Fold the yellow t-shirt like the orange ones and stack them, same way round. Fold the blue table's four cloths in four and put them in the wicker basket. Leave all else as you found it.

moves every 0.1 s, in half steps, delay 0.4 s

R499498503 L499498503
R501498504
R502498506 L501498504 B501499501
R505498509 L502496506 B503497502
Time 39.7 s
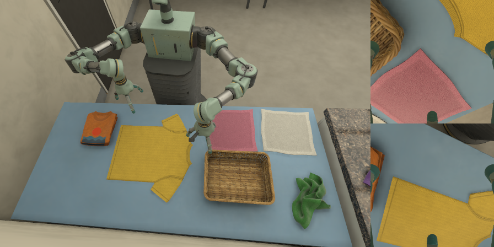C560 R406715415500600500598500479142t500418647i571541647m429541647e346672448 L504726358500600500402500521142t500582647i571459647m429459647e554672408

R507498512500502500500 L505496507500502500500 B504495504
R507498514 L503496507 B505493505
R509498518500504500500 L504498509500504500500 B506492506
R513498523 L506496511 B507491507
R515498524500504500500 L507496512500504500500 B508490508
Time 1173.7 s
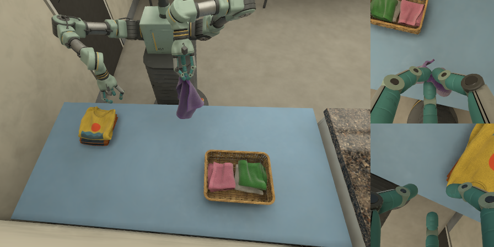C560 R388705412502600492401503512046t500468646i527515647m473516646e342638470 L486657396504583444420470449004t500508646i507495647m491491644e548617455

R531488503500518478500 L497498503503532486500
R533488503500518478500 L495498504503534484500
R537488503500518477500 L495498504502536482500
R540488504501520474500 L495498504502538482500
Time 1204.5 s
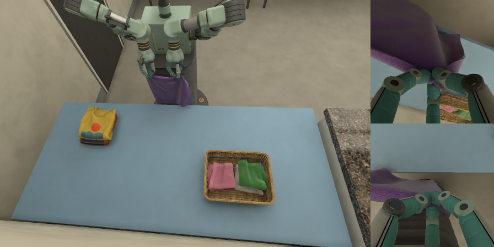C560 R433700444497595470418515555000t500493647i505501647m491506648e373612470 L472700440498595470570523568004t500508646i505493646m488495645e538620446

R499524498 L501524497
R499516496 L499516498
R499508498
hold
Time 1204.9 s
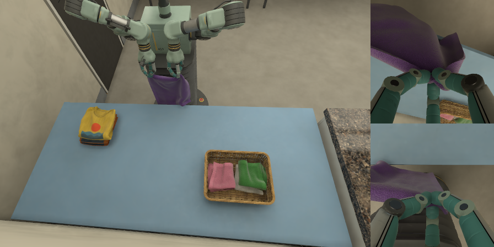C560 R434703447497597476418512556000t500493647i505501647m491506648e374614468 L472703444498597476571519568004t500508646i505493646m488495645e537622444

hold
hold
hold
hold
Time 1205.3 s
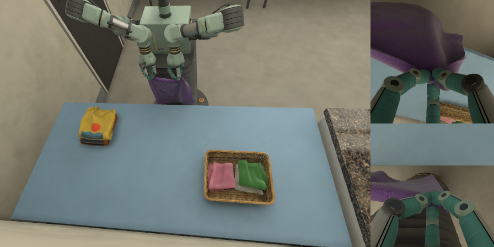C560 R434707446497597476418512556000t500493647i505501647m491506648e374615465 L472707443498597476570518569004t500508646i505493646m488495645e536624442

hold
hold
hold
hold
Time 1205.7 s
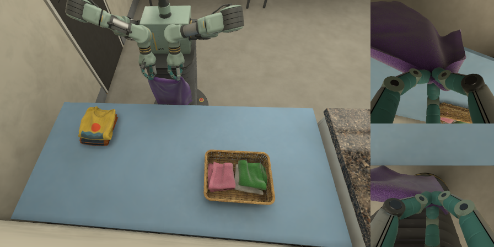C560 R434707446497597476418512556000t500493647i505501647m491506648e374615465 L472707443498597476570518569004t500508646i505493646m488495645e536624442

hold
hold
hold
hold
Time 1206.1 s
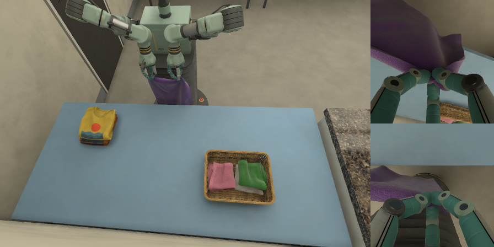C560 R434707446497597476418512556000t500493647i505501647m491506648e374615465 L472707443498597476570518569004t500508646i505493646m488495645e536624442

hold
hold
hold
hold
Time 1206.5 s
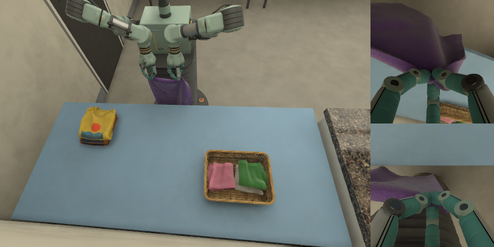C560 R434707446497597476418512556000t500493647i505501647m491506648e374615465 L472707443498597476570518569004t500508646i505493646m488495645e536624442

hold
hold
hold
hold
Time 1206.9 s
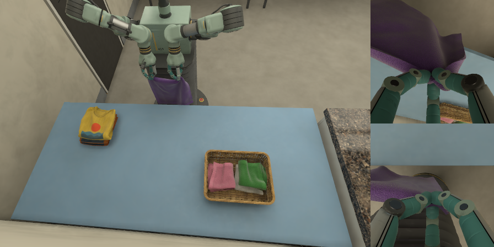C560 R434707446497597476418512556000t500493647i505501647m491506648e374615465 L472707443498597476570518569004t500508646i505493646m488495645e536624442

hold
hold
hold
hold
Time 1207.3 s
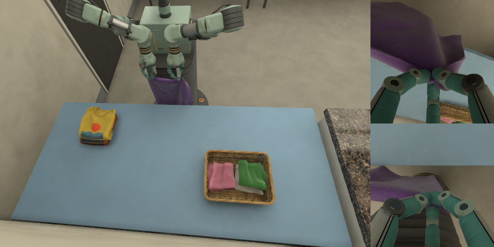C560 R434707446497597476418512556000t500493647i505501647m491506648e374615465 L472707443498597476570518569004t500508646i505493646m488495645e536624442

hold
hold
hold
hold
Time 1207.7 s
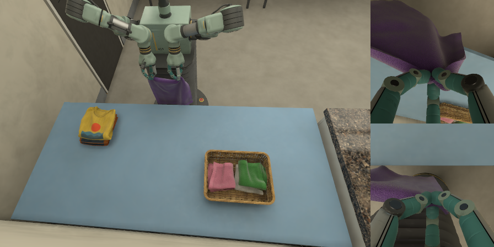C560 R434707446497597476418512556000t500493647i505501647m491506648e374615465 L472707443498597476570518569004t500508646i505493646m488495645e536624442

hold
hold
hold
R499504492 L499504492
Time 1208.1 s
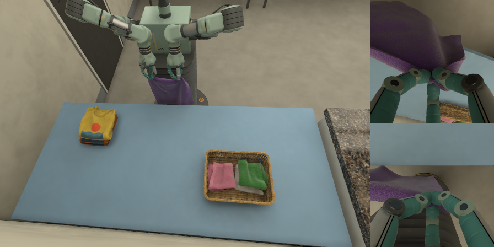C560 R434707446497597476418512556000t500493647i505501647m491506648e374615465 L472707443498597476570518569004t500508646i505493646m488495645e536624442

R499510479 L499510479498500501500
R496518467497500499500 L498518467
R496522456 L496522456
R494526451496500500500 L496526450497500499500
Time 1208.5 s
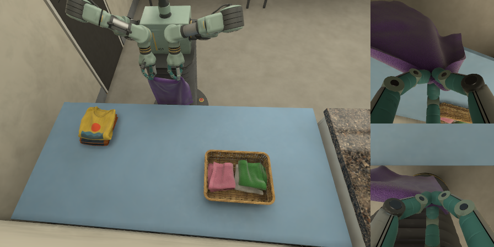C560 R434707446497597476418512556000t500493647i505501647m491506648e374615465 L472707443498597476570518569004t500508646i505493646m488495645e536624442

R494528445 L494528445496502500500
R495532440496500501500 L495532440
R495534436496500500500 L493534436494502500500
R496538431e506532466 L494538432496498501500
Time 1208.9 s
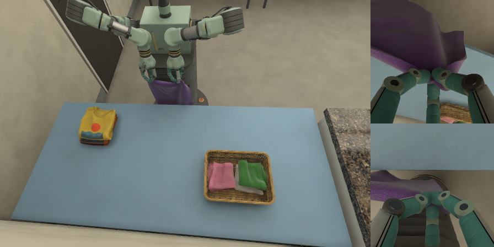C560 R433709442498597475418512556000t500493647i505501647m491506648e374617463 L471709439498597476570519569004t500508646i505493646m488495645e536627440

R494542427 L494542427496496501500
R493544426 L495546425499494503500
R493548424 L495548423499494503500
R492550422 L494550421499492503500
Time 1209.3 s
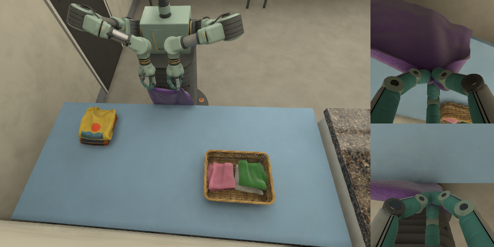C560 R432714432498597474418513556000t500493647i505501647m491506648e374622458 L470714429498596474571520568004t500508646i505493646m488495645e536631437

R493552419 L494550421499492503500
R493552419 L493552419499492503500
R493550419 L493552419499492503500
R493548419 L493548419499492503500
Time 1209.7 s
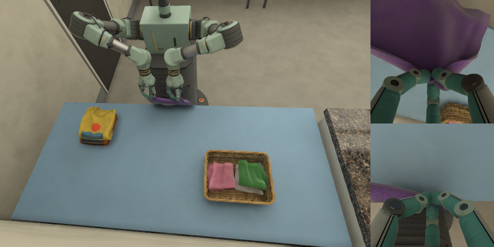C560 R431722420498596473418514556000t500493647i505501647m491506648e375628452 L469722417498596473569521570004t500508646i505493646m488495645e535637432

R493546419 L493544419499492503500
R493542419500500500500 L493542419501488504500
R492540422 L494540421501486504500
R493536424502500499500 L495536423503484503500
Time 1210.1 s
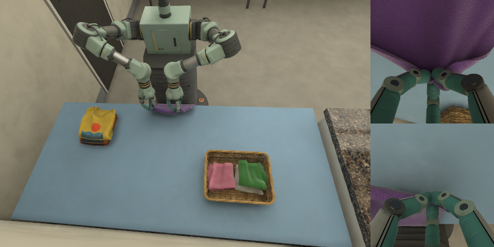C560 R430730407498596473418514556000t500493647i505501647m491506648e376636446 L468730404498596473565522573004t500508646i505493646m488495645e533645428

R494534427 L493534426501484504500
R495530429502500499500 L493530430501486504500
R495528436 L495528436501486504500
R495524440 L497522441501488504500
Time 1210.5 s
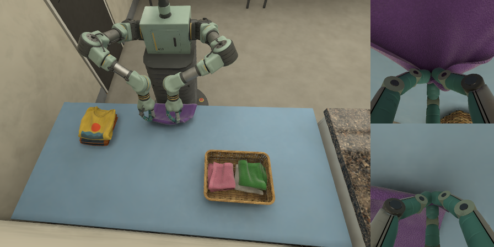C560 R429738394498596474418513556000t500493647i505501647m491506648e378644441 L467738390498596473560523576004t500508646i505493646m488495645e530652424

R495520446500500500500 L497520446501488504500
R495516453 L495516453501490504500
R496512461502500499500 L496514461501492502500
R496508474 L497508475
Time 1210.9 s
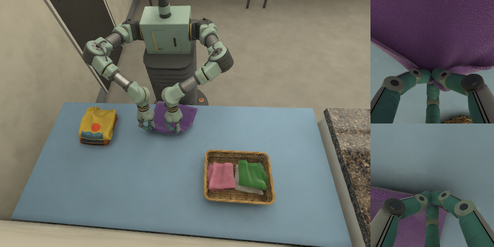C560 R428743382498597475418513556000t500493647i505501647m491506648e381652437 L466743379498597475553522582004t500508646i505493646m488495645e526659421

L500502487
hold
hold
hold
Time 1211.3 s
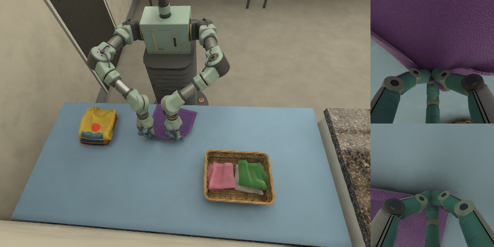C560 R427747374498597476418513556000t500493647i505501647m491506648e384658434 L465747370498597476548522585004t500508646i505493646m488494645e522664420

Lt500469477i467523465m534518470
Lt500480486i478517478m525513481
Lt500504496i501504494m504501496
Lt500521500i519493500m487491501
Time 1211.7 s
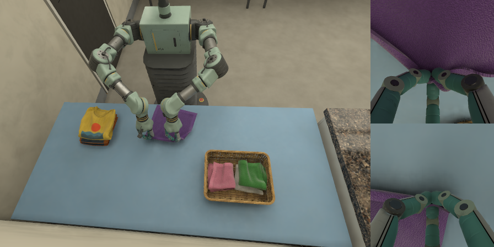C560 R427747372499597476418513556000t500493647i505501647m491506648e385660433 L465747368498597476547522585004t500508646i505493646m488494645e521665419

Lt500523501i523491501m484489503
Lt500522501i524488502m483488503
Lt500508501i511494502m492495502
Lt500501500i502498500m498499500
Lt500497500m501501500
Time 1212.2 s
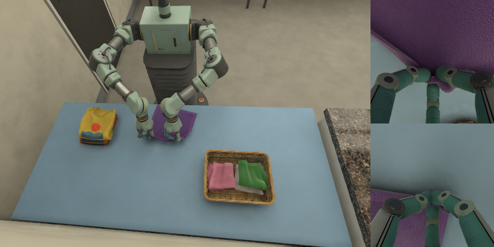C560 R427748372499597476418513556000t500493647i505501647m491506648e385660433 L465747368498597475547522585020t500520645i513492644m484491644e521665419

Li498501500
hold
hold
hold
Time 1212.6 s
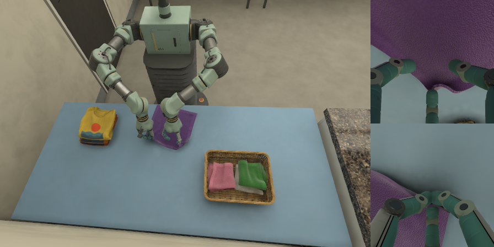C560 R427748372498597476418513556000t500493647i505501647m491506648e385660433 L465747368498597476547522585049t500533647i528484646m472484647e521665419

L503498501
L504498499
L505498496
L505498496
L505498496
L507496495
L512496493
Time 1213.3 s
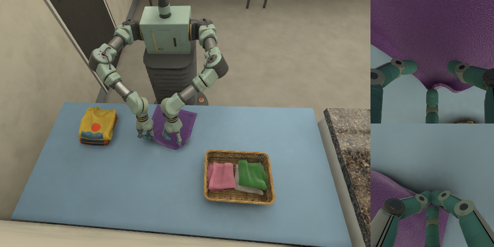C560 R427748372498597476418513556000t500493647i505501647m491506648e385660433 L465747368498597476547522585047t500531646i527484646m473484647e521665419

L517496489
L523498487
L524498485
L524498485
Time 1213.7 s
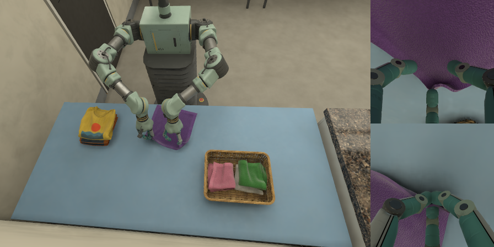C560 R427748372498597476418513556000t500493647i505501647m491506648e385660433 L466748367498597476547522585047t500531646i527484646m473484647e521665419

L524496485
L522490485
L522486485
L524480485
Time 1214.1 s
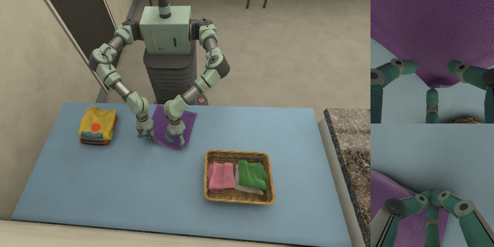C560 R427748372498597476418513556000t500493647i505501647m491506648e385660433 L469748364498597476547522585047t500531646i527484646m473484647e523666420

L524478485
hold
hold
hold
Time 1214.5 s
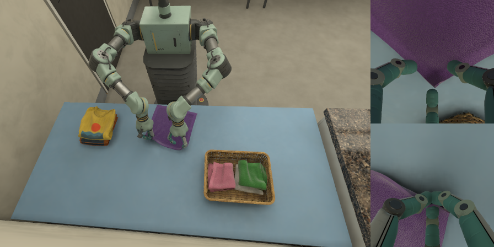C560 R427748372498597476418513556000t500493647i505501647m491506648e385660434 L472747362498597476547522585047t500531646i527484646m473484647e525666420

hold
hold
L501496502501494502500m501500500
L501496502501488504500t500493498i490506497m510506497
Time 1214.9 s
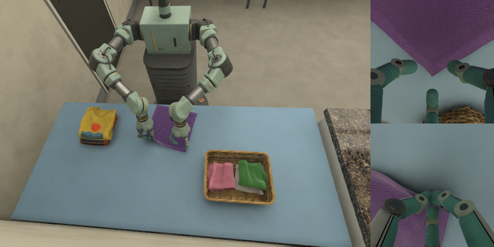C560 R427748372498597476418513556000t500493647i505501647m491506648e385660434 L475745360498597476547522585047t500531646i527484646m473484647e526665420

L501496502501480504500t500498500i498501500m502501500
L500496500501476504500t500491498i489507496m512507496
L498496501502474506500t500502501i503498501m497498501
L498496501502472506500t500502501
L498496501505470507500
L500494500504466505500
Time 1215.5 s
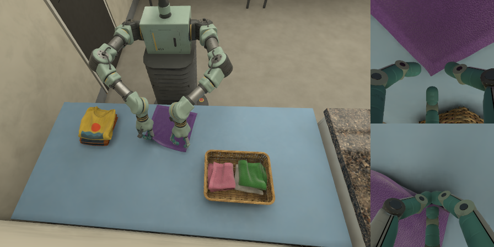C560 R427748372498597476418513556000t500493647i505501647m491506648e385660434 L476744359498597476541522588037t500528645i522487645m478487646e526665420

L499494498505464507500
L499494498503462507500
L499496498503460507500
L499496498503460507500
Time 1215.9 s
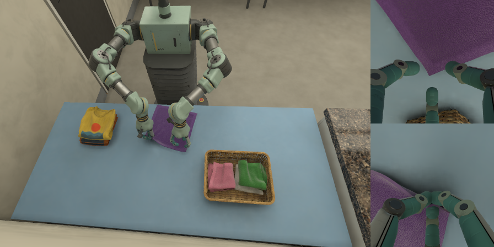C560 R427748372498597476418513556000t500493647i505501647m491506648e385660434 L475744359499597477528522593040t500528646i524486646m476486646e525666420

L497496499503458507500
L497496497504456509500
L497496499505454509500
L499496498505452509500
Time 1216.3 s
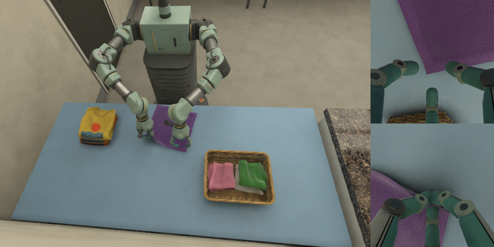C560 R427748372498597476418513556000t500493647i505501647m491506648e385660434 L475744358500598480505520598041t500529646i525485646m475486646e524666419

L499496498505452509500
L499496496504452509500
L499498496504452509500
L499498496504450509500
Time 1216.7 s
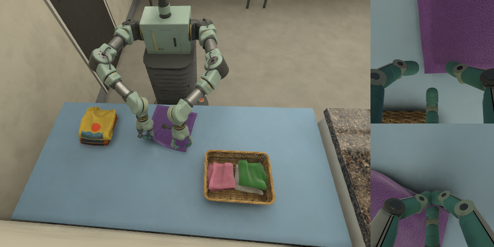C560 R427748372498597476418513556000t500493647i505501647m491506648e385660434 L475744358500598482480518596041t500529646i525485646m475486646e522667419

L499498496505450509500
L499496496505450507500
L499496496505450507500
L499498496504450505500
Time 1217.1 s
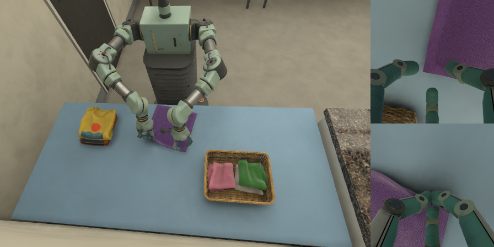C560 R427748372498597476418513556000t500493647i505501647m491506648e385660434 L475744357499599484455514588041t500529646i525485646m475486646e520668419

L499498496504448505500
L497500497504450505500
L497500497503450503500
L497502497503452503500
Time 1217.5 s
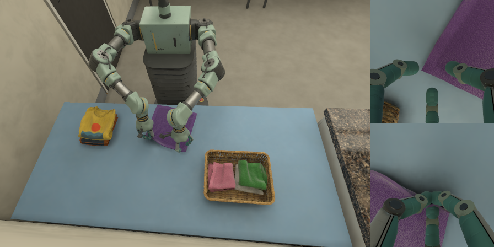C560 R427748372498597476418513556000t500493647i505501647m491506648e385660434 L474744356499599487432509572041t500529646i525485646m475486646e518670418

L497502497503452503500
L499502496503452503500
L499500496504454505500
L499502496503456503500
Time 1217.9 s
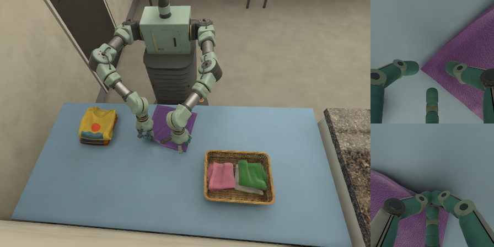C560 R427748372498597476418513556000t500493647i505501647m491506648e385660434 L474744355500599489414506551041t500529646i525485646m475486646e515671418

L499502498503458503500
L499502498503460503500
L499502498503462503500
L497502499503462503500
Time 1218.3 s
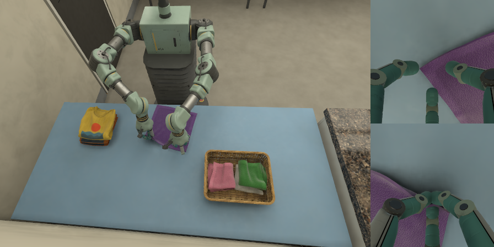C560 R427748372498597476418513556000t500493647i505501647m491506648e385659434 L474745353501600492404503527041t500529646i525485646m475486646e511673418

L498502501503464503500
L498502501503468503500
L499502503501472502500
L500502500501474502500
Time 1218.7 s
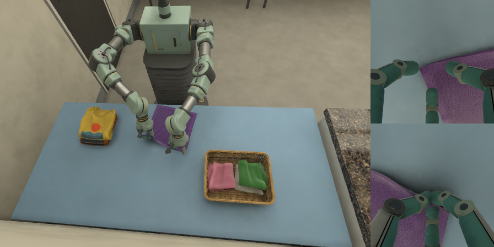C560 R427748372498597476418513556000t500493647i505501647m491506648e385659434 L473745352501600494400501505041t500529646i525485646m475486646e507675418

L501500502501476502500
L501500502501478502500
hold
hold
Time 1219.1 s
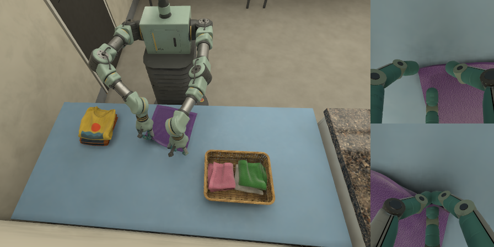C560 R427748372499597476418513556000t500493647i505501647m491506648e385659434 L473746351500600496401499487041t500529646i525485646m475486646e503678418

L501498508500498500500
hold
hold
hold
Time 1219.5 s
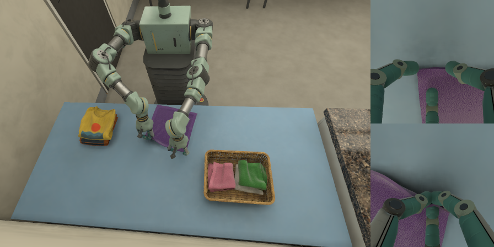C560 R427748372499597476418513556000t500493647i505501647m491506648e385659434 L473747351500600496403499476041t500529646i525485646m475486646e500679418

L502504510
L502510512
L503520514
L502524516
L502524516
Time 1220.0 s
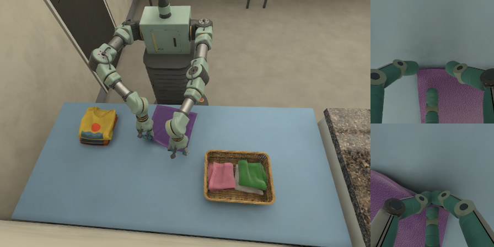C560 R427748372499597476418513556000t500493647i505501647m491506648e385659434 L473747351500600496403499476041t500529646i525485646m475486646e500680418

L501520515
L502514510
L501506508
hold
